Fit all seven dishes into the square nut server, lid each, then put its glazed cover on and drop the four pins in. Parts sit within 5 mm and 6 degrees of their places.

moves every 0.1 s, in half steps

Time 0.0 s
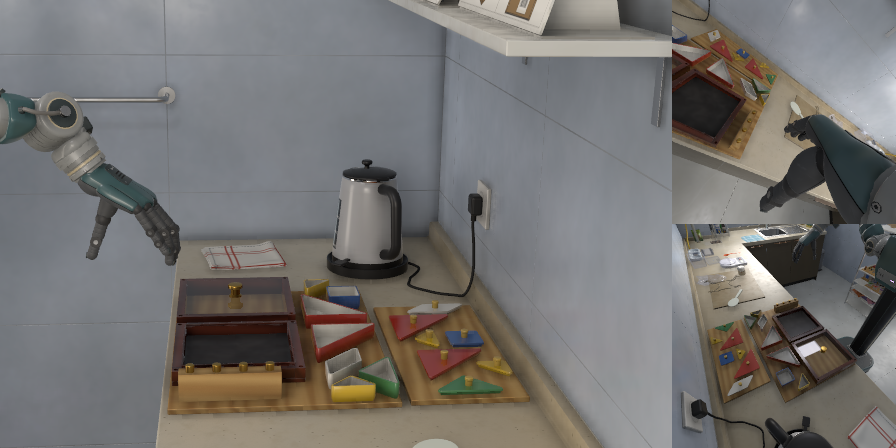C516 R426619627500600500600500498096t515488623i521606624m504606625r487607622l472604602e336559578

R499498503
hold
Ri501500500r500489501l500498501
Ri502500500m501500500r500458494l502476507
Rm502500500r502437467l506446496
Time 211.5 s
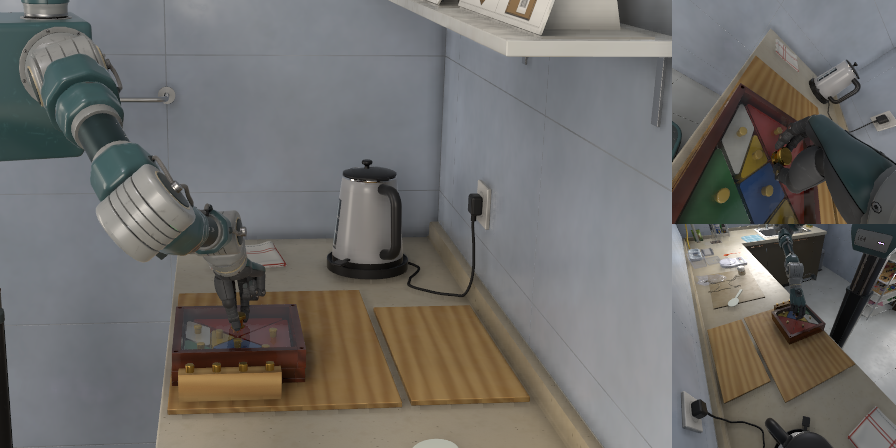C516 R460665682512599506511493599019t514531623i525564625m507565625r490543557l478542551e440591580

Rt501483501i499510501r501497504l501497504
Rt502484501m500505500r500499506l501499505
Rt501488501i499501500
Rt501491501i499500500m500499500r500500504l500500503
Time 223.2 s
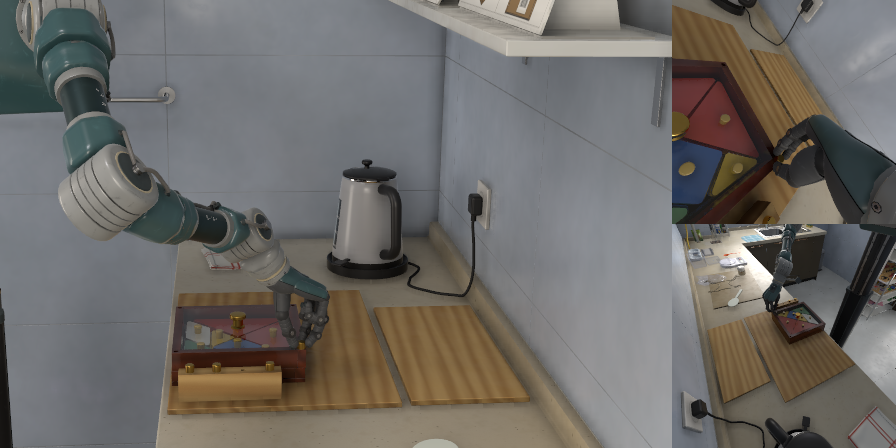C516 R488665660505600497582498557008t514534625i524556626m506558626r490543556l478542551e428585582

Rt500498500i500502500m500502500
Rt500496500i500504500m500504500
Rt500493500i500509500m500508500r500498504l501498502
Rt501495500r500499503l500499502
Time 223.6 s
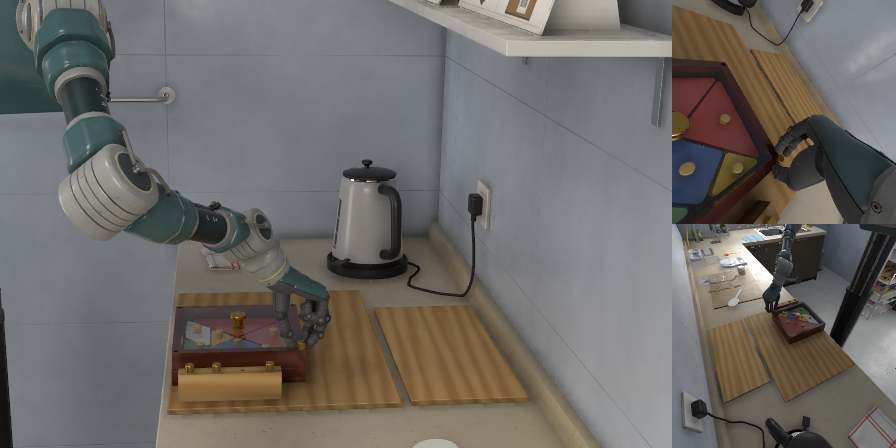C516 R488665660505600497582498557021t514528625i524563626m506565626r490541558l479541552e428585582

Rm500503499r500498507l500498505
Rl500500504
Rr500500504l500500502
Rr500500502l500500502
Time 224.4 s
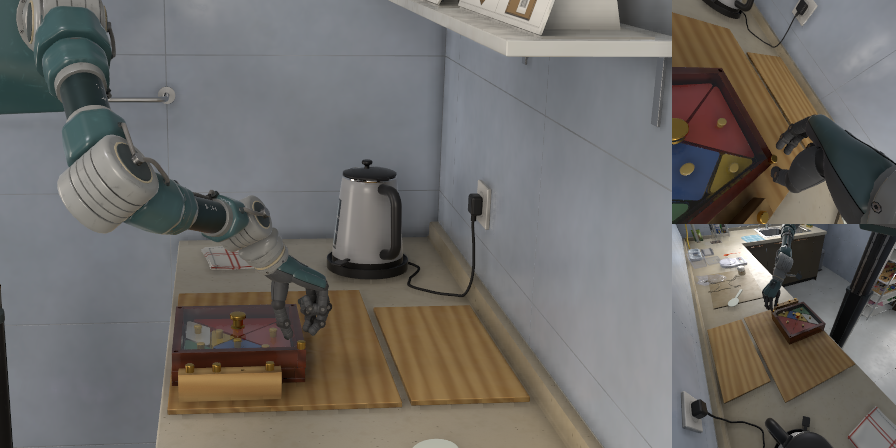C516 R487659658504600497584498554026t515526625i524567626m506567625r490540566l478540558e428581580

R455486445504520505500
R447504435504524505500l500499501
R454518443504522505500
R467522462503516503500
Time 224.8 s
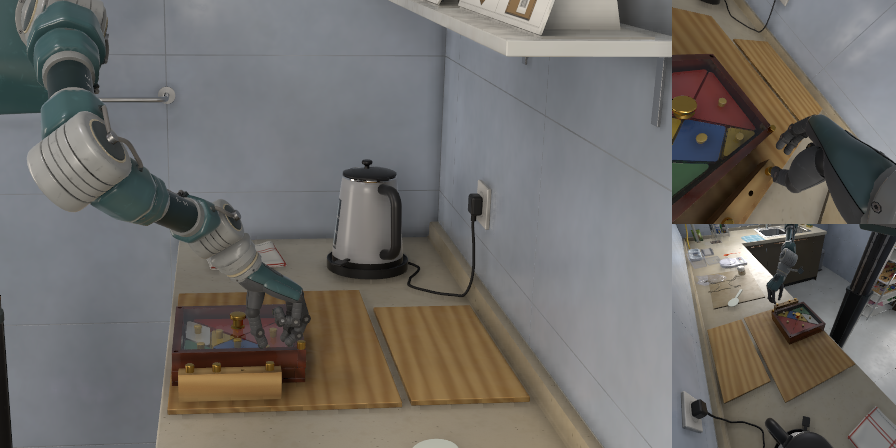C516 R478660646501600500591499541026t515526625i524567626m506567625r490540566l478539559e421573573

R483522479501510502500
R490520491
R497512499500502500500
hold
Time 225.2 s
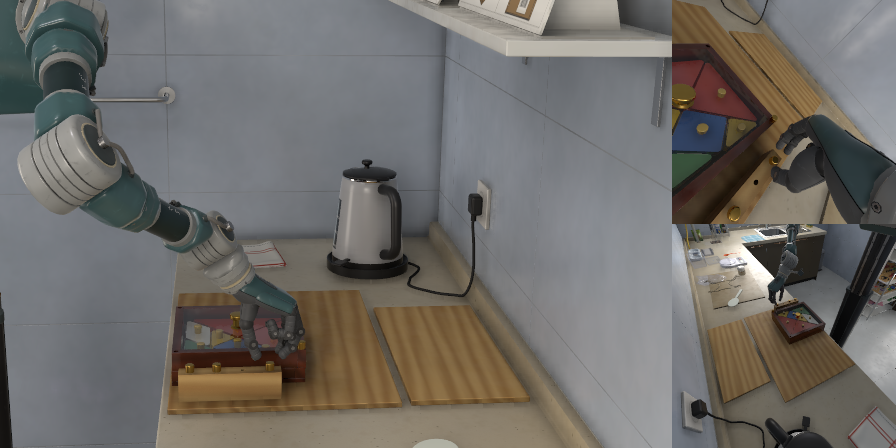C516 R476664644500600500592500538026t515526625i524567626m506567625r490540566l478539560e418574572

R498500501
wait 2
R499508503
R499518503
R497522503
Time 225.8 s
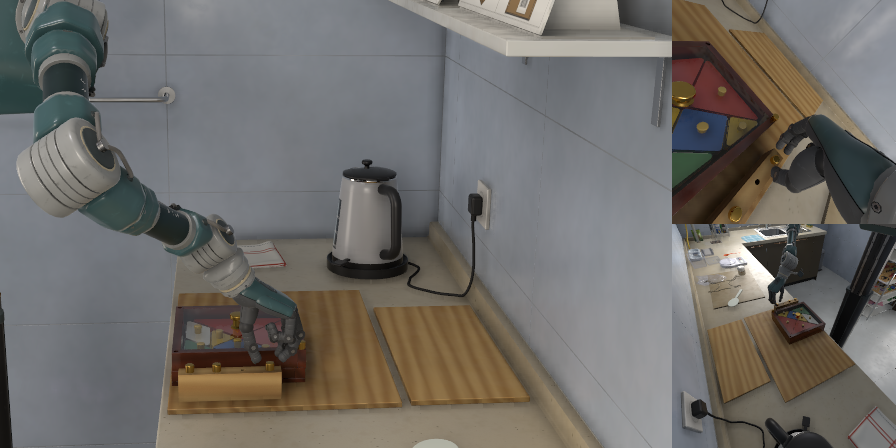C516 R476666644500600500592500538026t515526625i524567626m506567625r490540566l478539560e418575573

R499518503
R498510501
hold
hold
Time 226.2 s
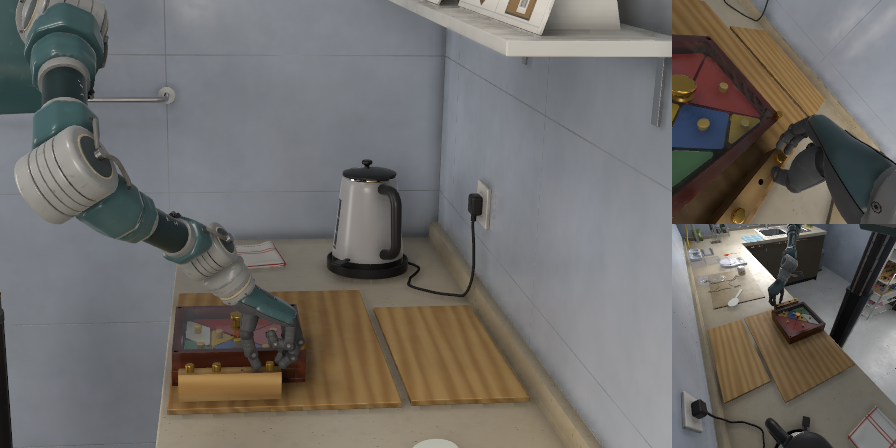C516 R476668644500600500592500538026t515526625i524567626m506567625r490540566l478539560e417577574

Rt500503500i500496500m500498500
Rt500506500i500494500m500495500
Ri500494500
Rt500505500i500494500m500495500
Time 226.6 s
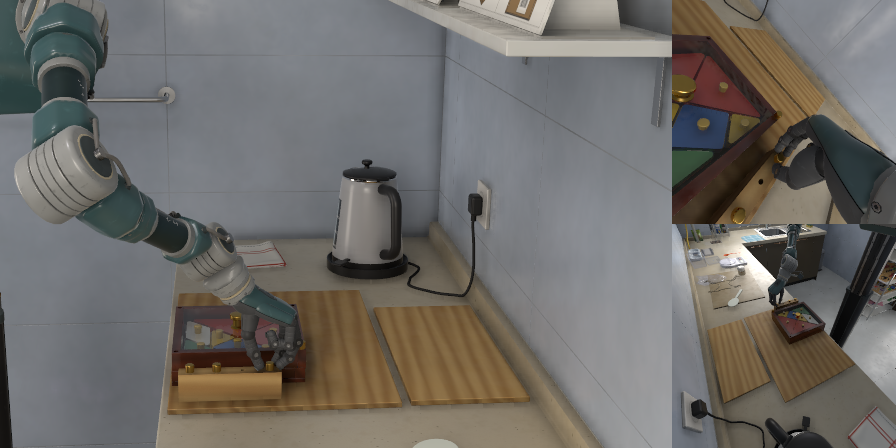C516 R476668644500600500592500538015t515532625i524561626m506562625r490540566l478539560e417577574

Rt500505500i500494500m500495500
Rt500505500i500494500m500495500
Rt500505500i499493500m500495500
Rt500501499i499497499m500499500
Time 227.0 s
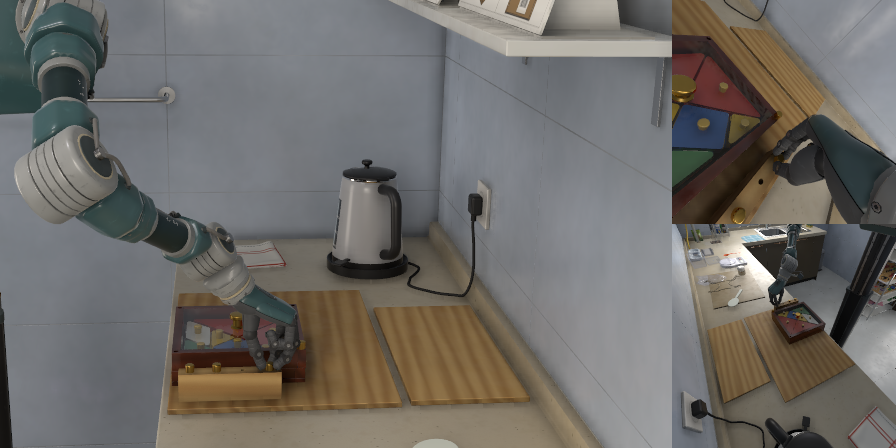C516 R476668644500600500592500538007t515535625i524555627m506558626r490540566l478539560e417577574

Rt500506498i499497498m500498499
Rt501511496i499496497m500496497r500500497l501501498
R498498501t502513496i499494498
R499484503m500495498r500500497l501500497
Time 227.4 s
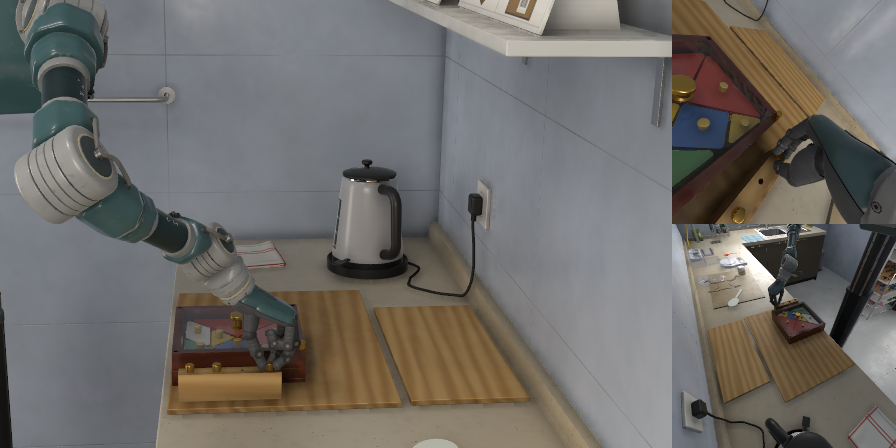C516 R476668644500600500592500538005t515537624i525555626m507558625r490540563l479540558e417577574

R499470503t501511497i498494498r500500497l500500498
R500454500m499494498r500500497l500500498
R498444501r500500497l500500498e525446483
R498444501
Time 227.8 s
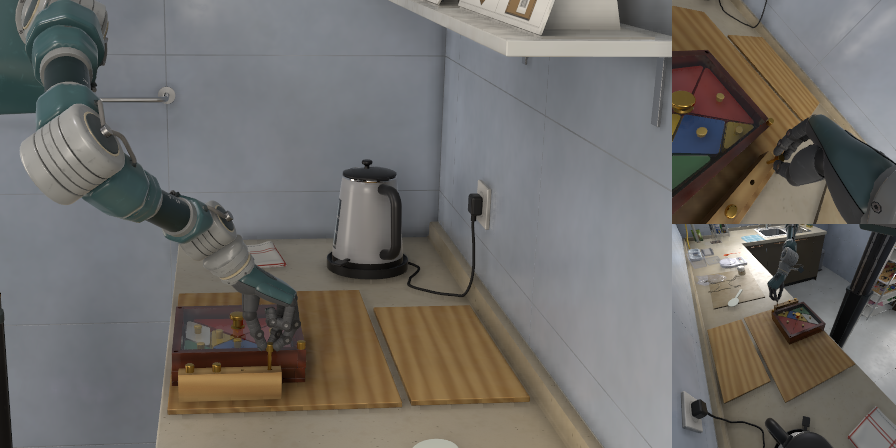C516 R476658644500600500592500538005t515536624i524555626m506557625r490540560l479540555e420570571

R499454503r500501497l501501498
R499472503
Rl500501498
hold
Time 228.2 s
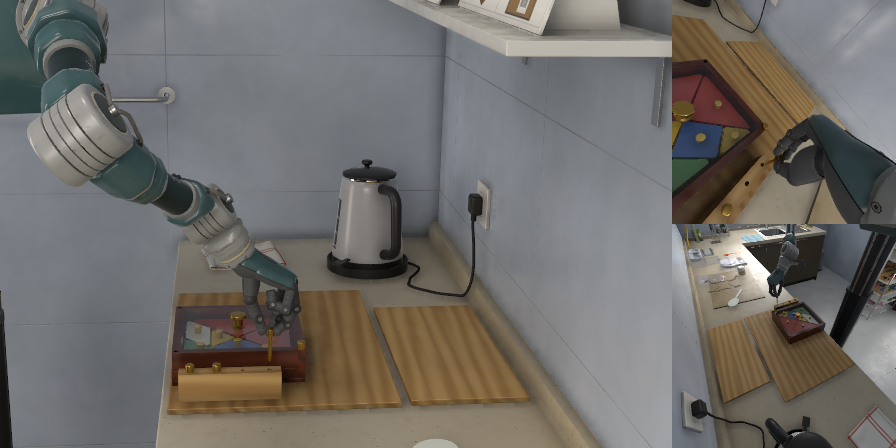C516 R476653644500600500592500538005t515536624i524555626m506557625r490541557l479541552e423564570

Rr499501498l500501498
R498498505
R500490520
R503480538r500502499
R505478563
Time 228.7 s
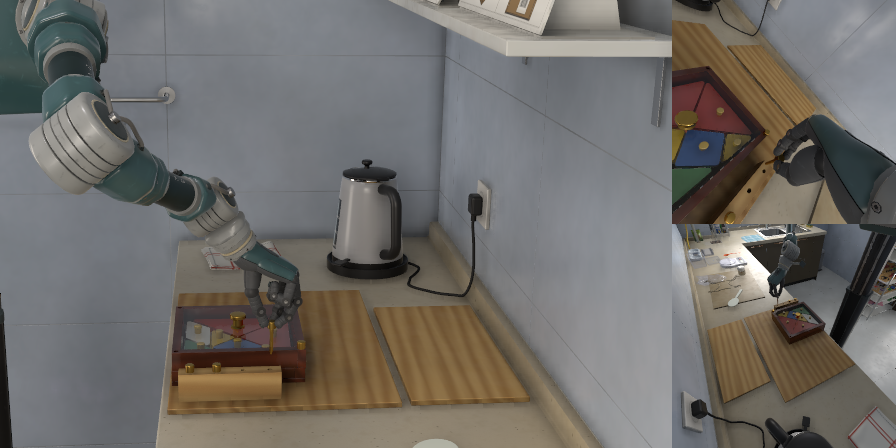C516 R477651649500600500592500538005t515536624i524555626m506557625r490543556l478542551e423567571

R507480584497500499500
R509488609
R511492625499498498500
R512496636499498498500
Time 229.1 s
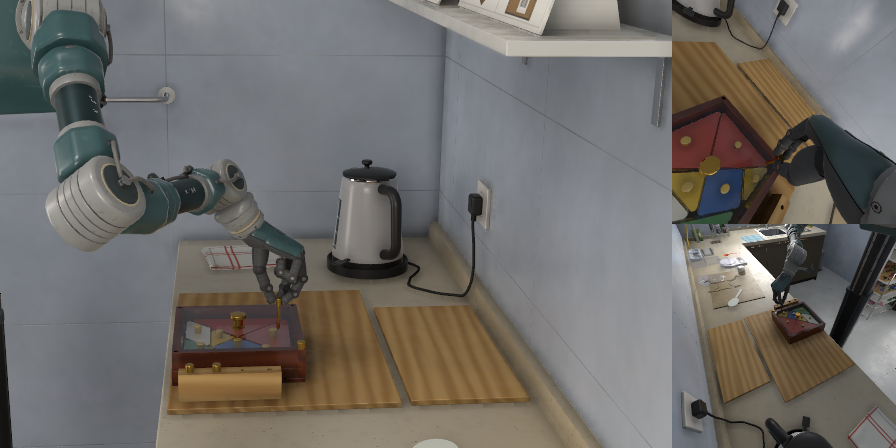C516 R479649671501600499592499538005t515536624i524555626m506557625r490543555l479542551e423589583

R512498636e531606615
R512500636499500498500e534590622
R512502632e532572623
R507502616499500498500e525554611
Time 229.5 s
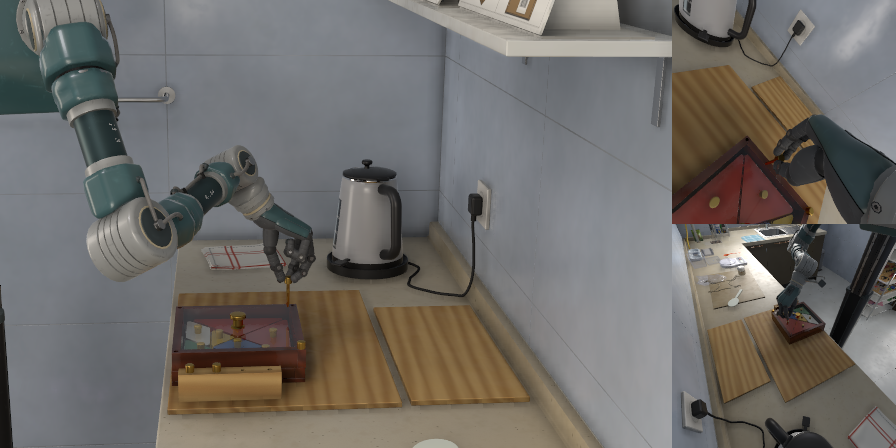C516 R482649698502600498592499538005t515536624i524555626m506557625r490543555l479542551e430608608

R505504594e518534590
R503506564
R501508539501500497500
R499510518
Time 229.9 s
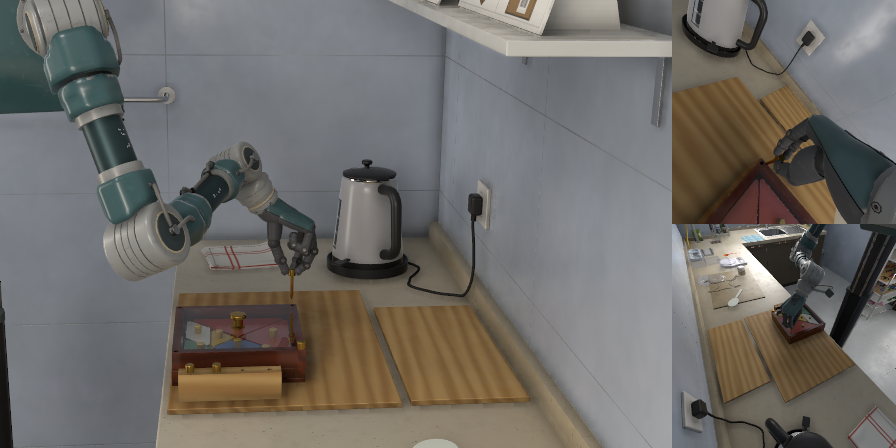C516 R482651710502600498592498538005t515536624i524555626m506557625r490543555l479542551e432614623

R499510507
R499508503
hold
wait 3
R497500499
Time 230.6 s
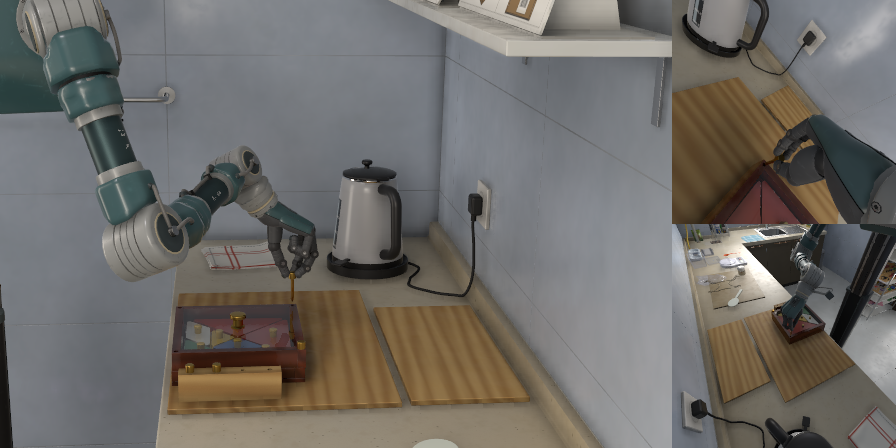C516 R483652710503600498592498538005t515536624i524555626m506557625r490543555l479542551e432614623

R497506499501500502500
R500510500503500503500
R500512500503500503500
R498510501
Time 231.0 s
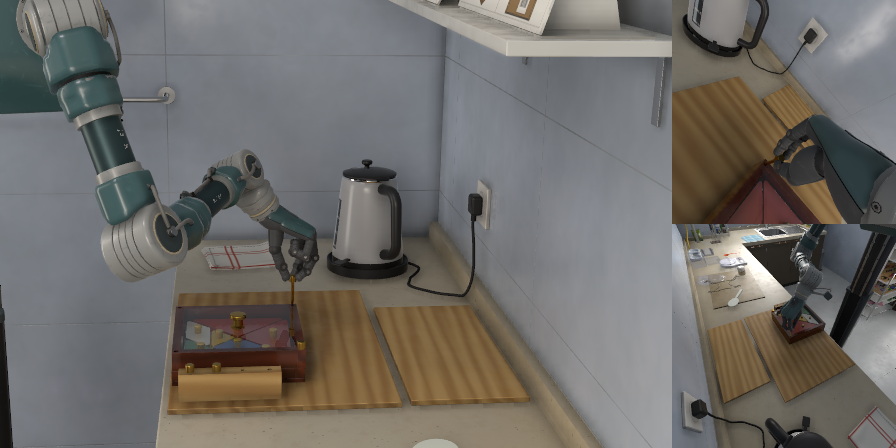C516 R483654710501600500592499538005t515536624i524555626m506557625r490543555l479542551e431614623

R498510501
R496512502
R496512502
R496512502t500510496m500494497
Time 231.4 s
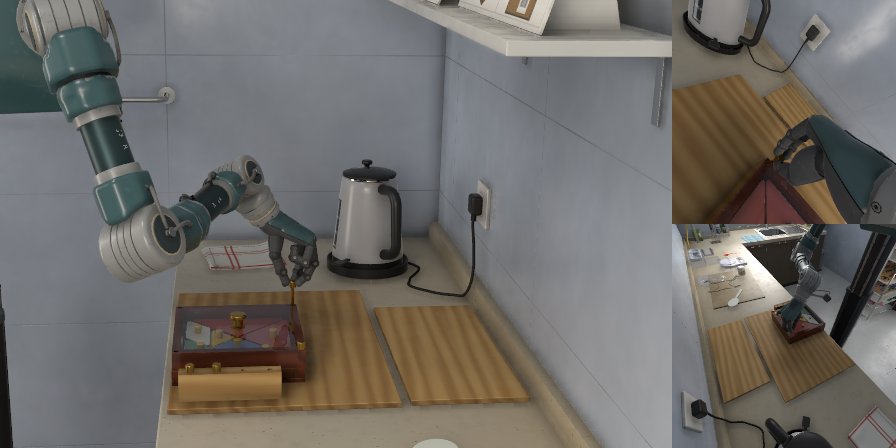C516 R483657710501600500592499538005t515536624i524555626m506557625r490543555l479542551e431614623

R498512501
R498512501
R498512501
R496510502
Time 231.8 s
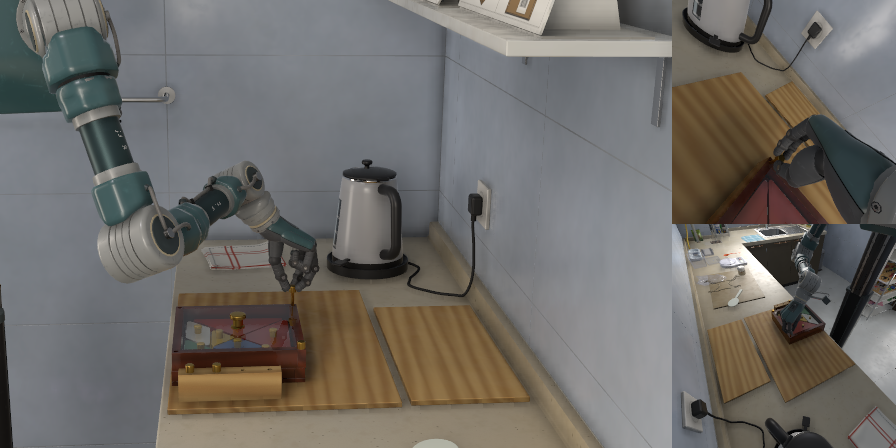C516 R483659710501600500592499538005t514536624i524554626m506557625r490543555l479542551e430615623

R496510502
R498510501t500507498i499497499m500496498
R498512501
R498512501r500500501
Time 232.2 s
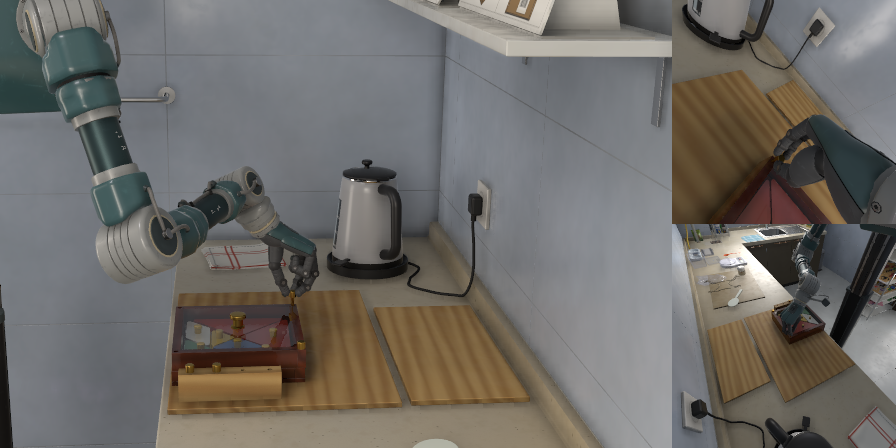C516 R483662710501600500592499538005t514536624i524555626m506557625r490543555l479542551e429615623

R496512502
R496510502
R496510502
R498510501
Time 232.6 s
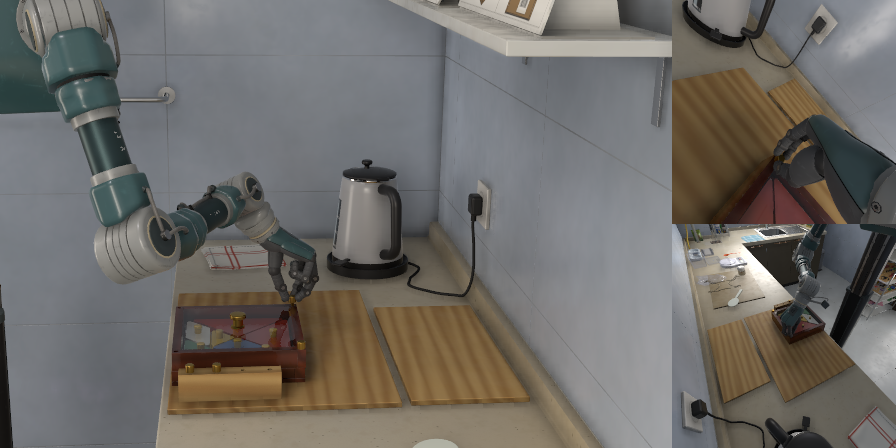C516 R483664710501600500592499538005t514536624i524555626m506557625r490543556l479542551e429615623

hold
R498502501
hold
hold
Rt500505499i500498499m500497499
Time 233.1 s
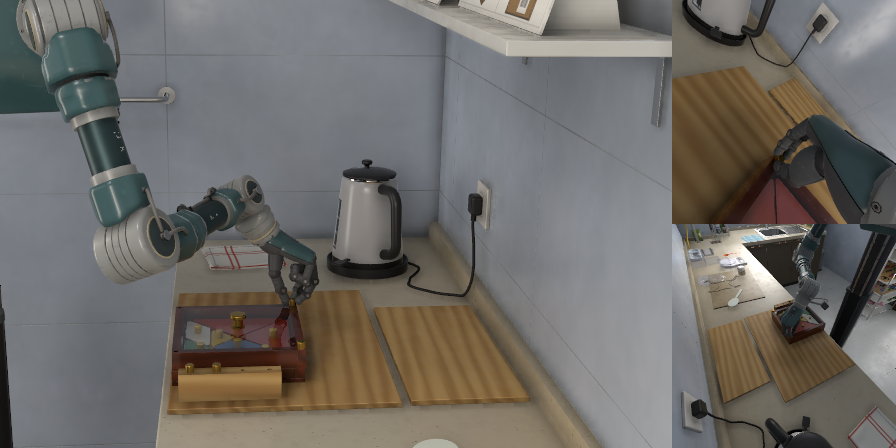C516 R483665710501600500592499538005t514536624i524555626m506557625r490543556l479542551e429615623

Rt500502500i500499500m500499500
Rt500499500i500501500m500501500
Rt500499500i500502500m500501500
Rt500498500i500502500m500502500
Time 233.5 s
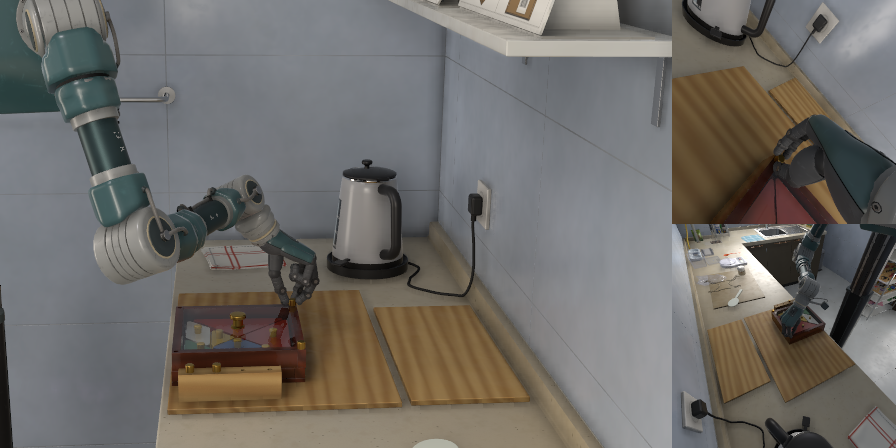C516 R483665710501600500592499538008t514534624i524556626m506559625r490543556l479542551e429615623

Rt500498500i500503500m500503500
Rt500494500i499508500m500506500r500499502l500499501
Rt501495500i500509500m500506500r500498503l500499503
Rt501496500r500497504l500498506
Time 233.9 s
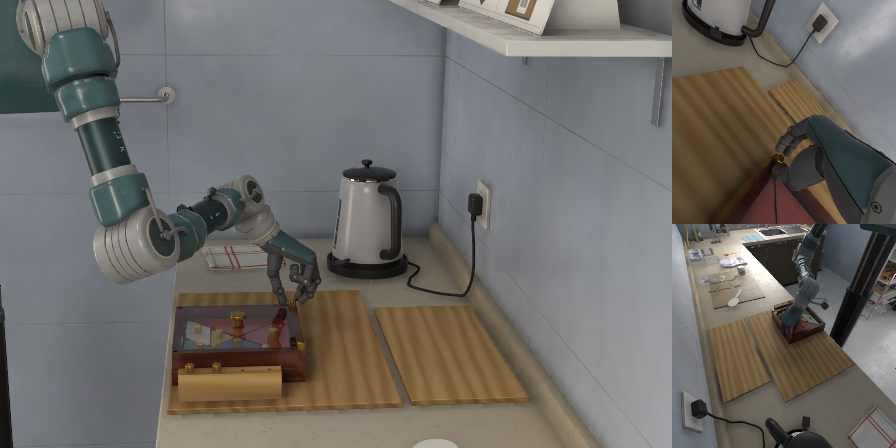C516 R483665710501600500592499538020t514529625i523564626m506564625r490542558l478541552e429615623

Rr500497504
Rr500499505l500500502
Rr500501504l501500502
R496496502t500499500i500501500m500501500r500501503l501499502
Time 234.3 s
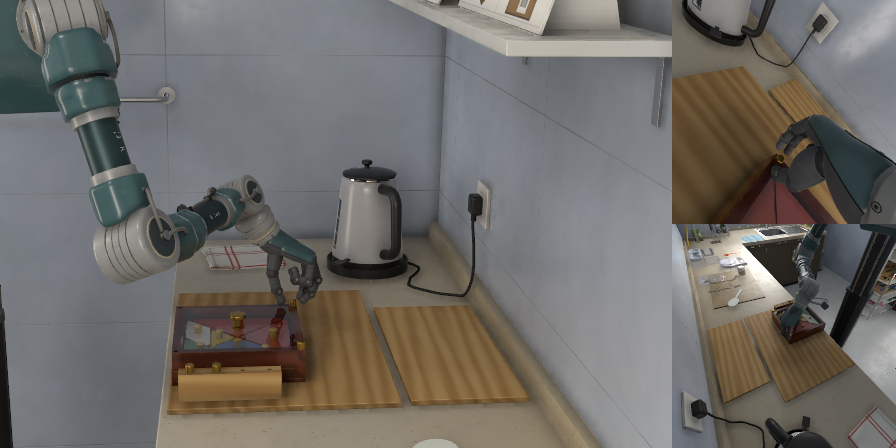C516 R483665710501600500592499538024t515528624i524566626m506566625r490540564l478540557e429615623

R496478502l501499502
R496464495500504500500t500499500r500500501l500500502
R486462471500514500500e495494478
R473470442498526501500
